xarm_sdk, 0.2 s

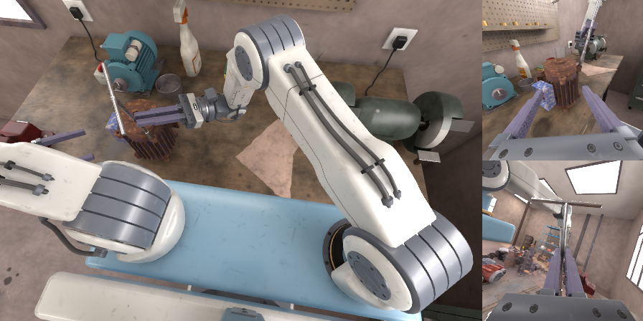R 505 273 284, -55 77 31, 83 50 24, 7. L 471 468 174, 63 -75 -22, -76 -64 0, 80. Camera 221 -9 726, 43 8 -90, 16 -99 -1
right.set_servo_cartesian([505.5, 273.0, 284.2, 37.6, -66.7, -94.6])
right.set_gripper_position(78)
left.set_servo_cartesian([471.3, 467.8, 173.9, -179.7, -77.2, -50.2])
left.set_gripper_position(850)

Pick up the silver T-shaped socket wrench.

right.set_servo_cartesian([506.6, 274.5, 282.8, 37.4, -66.7, -94.4])
right.set_gripper_position(0)
left.set_servo_cartesian([471.3, 467.8, 174.0, -179.7, -77.2, -50.2])
